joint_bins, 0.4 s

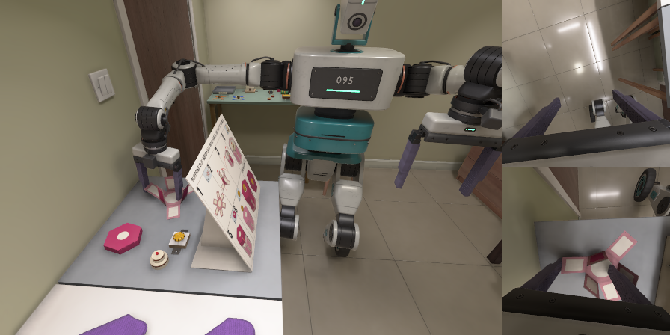R joints 102 81 -112 91 -94 81 13, 411 -538 19, 1 -10 -100, 3 99 -10, 109. L joints 108 46 -93 107 105 -96 62, 426 199 171, 0 0 -100, 0 -100 0, 128. Torso joints 199. Base. Camera 943 -115 512, -82 -19 -55, -22 98 -1

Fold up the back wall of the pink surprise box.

129 124 128 142 110 137 149 206 128 128 128 128 128 128 128 255 128 128 128 128
